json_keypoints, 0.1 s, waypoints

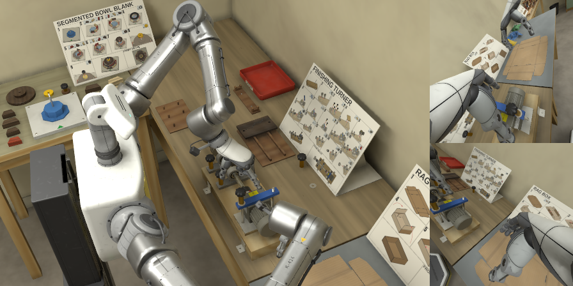R 477 -264 247, -22 12 -97, 89 43 -14, 89, tips 10 -2 134, 25 104 136, 6 104 135, -12 104 131. L 409 0 251, 0 0 -100, -80 59 0, 72, tips 9 9 133, 16 -111 134, 6 -47 81, -11 -43 71. Base. Camera 127 -1173 1492, 14 73 -66, 96 -26 -9
{"right": {"points": [502.5, -279.0, 363.6, 428.0, -288.0, 255.2, 525.1, -240.6, 239.5], "thumb": [10.1, -1.7, 133.6], "index": [24.9, 103.6, 135.6], "middle": [6.4, 103.8, 135.5], "ring": [-11.6, 104.2, 131.4]}, "left": {"points": [408.8, 0.2, 370.6, 371.6, 27.8, 250.6, 445.9, -27.1, 250.6], "thumb": [8.9, 9.3, 133.1], "index": [16.3, -111.5, 134.5], "middle": [6.5, -47.1, 80.7], "ring": [-10.7, -43.4, 71.2]}, "base": [0.0, 0.0, 0.000]}

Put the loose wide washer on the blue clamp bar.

{"right": {"points": [502.4, -279.0, 363.7, 427.7, -288.0, 255.3, 525.3, -240.2, 239.6], "thumb": [9.9, -3.2, 133.6], "middle": [6.3, 104.7, 134.8], "ring": [-11.7, 104.6, 131.4]}, "left": {"points": [417.3, 2.3, 370.9, 381.8, 28.7, 250.6, 454.0, -25.0, 251.2], "thumb": [8.8, 7.9, 133.9], "index": [16.2, -110.1, 135.3], "middle": [6.2, -46.6, 81.0], "ring": [-10.8, -43.7, 70.7]}, "base": [0.9, -0.5, 0.001]}
